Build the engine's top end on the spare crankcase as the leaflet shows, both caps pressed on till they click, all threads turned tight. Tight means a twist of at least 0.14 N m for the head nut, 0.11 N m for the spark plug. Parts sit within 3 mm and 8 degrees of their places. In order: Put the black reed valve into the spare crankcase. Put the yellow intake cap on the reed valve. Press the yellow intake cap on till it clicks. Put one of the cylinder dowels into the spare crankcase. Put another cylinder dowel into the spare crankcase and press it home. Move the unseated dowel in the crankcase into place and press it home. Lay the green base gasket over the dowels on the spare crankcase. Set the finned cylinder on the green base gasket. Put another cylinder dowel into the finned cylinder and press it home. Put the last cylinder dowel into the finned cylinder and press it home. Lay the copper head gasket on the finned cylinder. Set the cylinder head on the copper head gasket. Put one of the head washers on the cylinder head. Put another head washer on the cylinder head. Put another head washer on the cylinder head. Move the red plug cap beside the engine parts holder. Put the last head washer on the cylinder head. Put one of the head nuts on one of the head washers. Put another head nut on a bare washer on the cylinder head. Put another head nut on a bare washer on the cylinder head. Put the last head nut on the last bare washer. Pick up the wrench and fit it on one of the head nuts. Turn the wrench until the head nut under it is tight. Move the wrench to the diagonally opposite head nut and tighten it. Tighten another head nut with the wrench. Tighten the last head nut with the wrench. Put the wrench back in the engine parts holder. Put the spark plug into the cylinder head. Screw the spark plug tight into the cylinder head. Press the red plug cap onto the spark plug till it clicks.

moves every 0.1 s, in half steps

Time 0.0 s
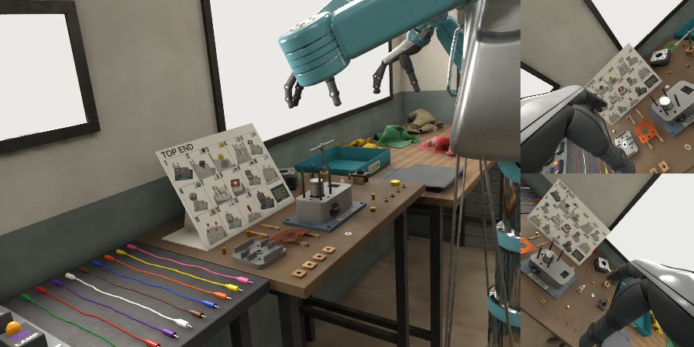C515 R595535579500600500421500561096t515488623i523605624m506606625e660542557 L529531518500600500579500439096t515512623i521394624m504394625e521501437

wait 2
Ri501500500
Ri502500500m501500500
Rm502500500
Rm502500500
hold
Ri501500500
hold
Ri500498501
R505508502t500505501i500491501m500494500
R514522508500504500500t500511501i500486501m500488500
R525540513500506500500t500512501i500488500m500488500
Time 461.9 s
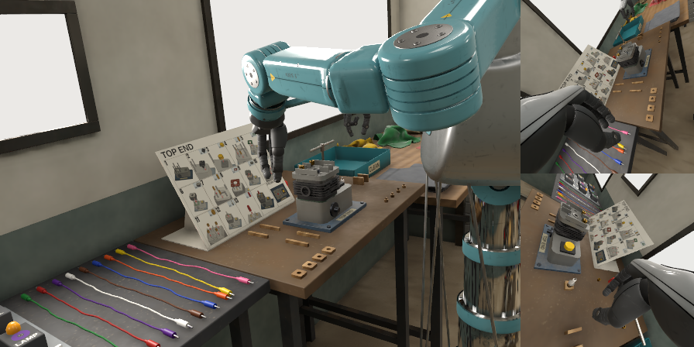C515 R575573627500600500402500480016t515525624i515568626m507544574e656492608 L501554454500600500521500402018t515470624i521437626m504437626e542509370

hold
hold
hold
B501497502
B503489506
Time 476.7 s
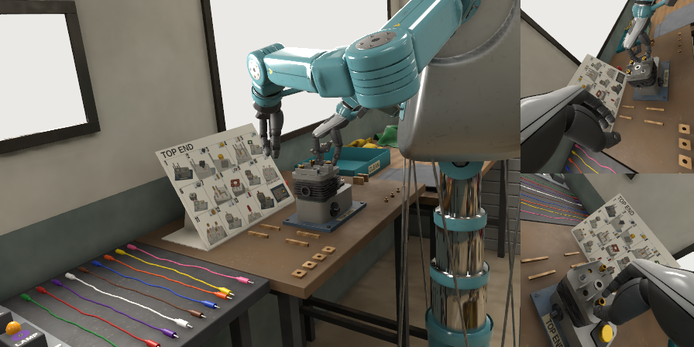C515 R540579564500600501404500527008t515530624i515564626m506542571e613550608 L502554501500600500520500402018t515470624i521437626m504437626e543509418

R500482500m500501502
R499462502
R498454505500502500500
R495458517500504500500t500498500i500502500m500501501
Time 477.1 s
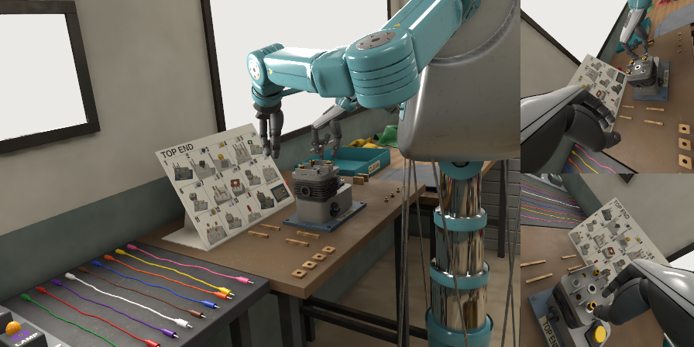C515 R540572564500600500404500528009t515530625i515564626m506543573e611550608 L502554501500600500520500402018t515470624i521437626m504437626e543509418

R489472539500506500500t500496500i500504500m500501501e491486525
R483488563500510500500t500496500m500501501
R478498584500514500500
R474500598500516500500
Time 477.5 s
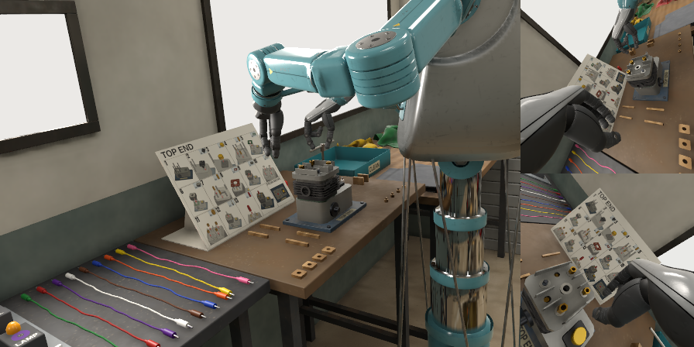C515 R536570579500600500406500535015t515526625i515568626m506544574e611547614 L502554501500600500520500402018t515470624i521437626m504437626e543509418

R471500605500516500500
R470500607500518500500
R470500607500518500500
R471502605500518500500
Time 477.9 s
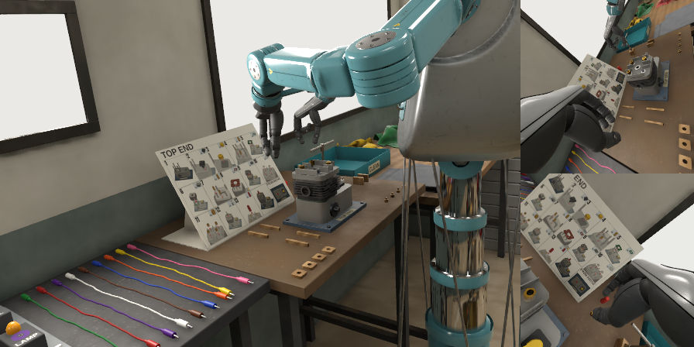C515 R530570601500600500412500547015t515526625i515568626m506544574e613543623 L502554501500600500520500402018t515470624i521437626m504437626e543509418

R472502603500518500500e502476536
R473508600502516501500
R479526582502514501500
R484548561500510500500
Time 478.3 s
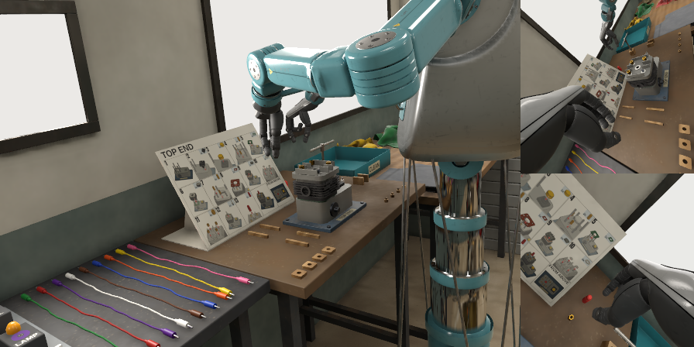C515 R525573620501600500417501556015t515526625i515568626m506544574e614539628 L502554501500600500520500402018t515470624i521437626m504437626e543509418

R491574535
R495594515
R499606502
R501608498
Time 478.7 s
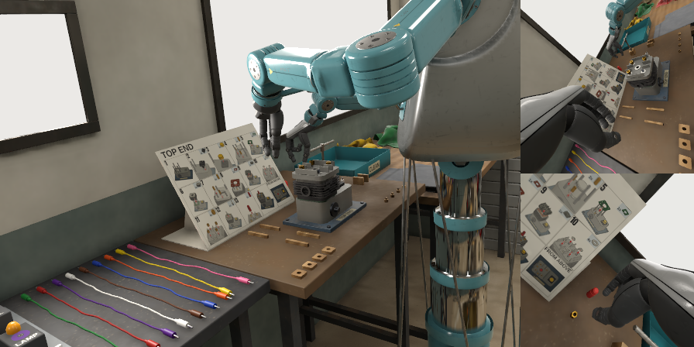C515 R524593623501600500418501557015t515526625i515568626m506544574e616542625 L502554501500600500520500402018t515470624i521437626m504437626e543509418

R501600498
R501588498
R501566498e497508483
R501546498e496504489
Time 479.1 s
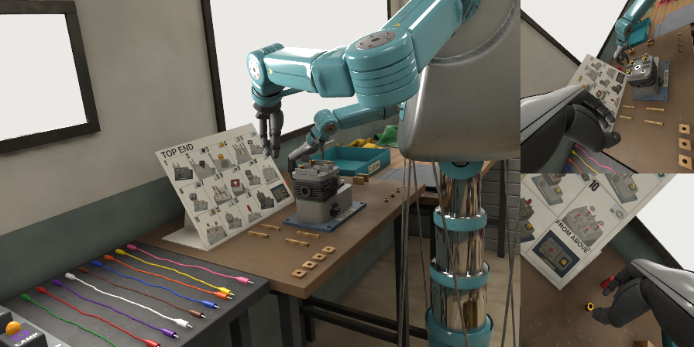C515 R524610623501600500418501557015t515526625i515568626m506544574e615546620 L502554501500600500520500402018t515470624i521437626m504437626e543509418

R499522502
hold
hold
hold
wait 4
